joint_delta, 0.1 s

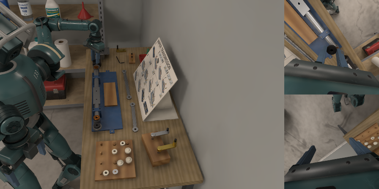R joints 114 63 -81 119 -64 111 -118, 339 -261 257, -1 0 -100, 0 100 0, 110. L joints 81 136 -73 124 107 -98 59, 125 510 144, -4 -10 -99, -93 36 0, 30. Torso joints 369. Base. Camera 795 -545 928, -25 72 -65, 93 36 4

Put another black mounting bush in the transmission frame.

R501500500499500501500500 L506524454433476518495470 B500500500
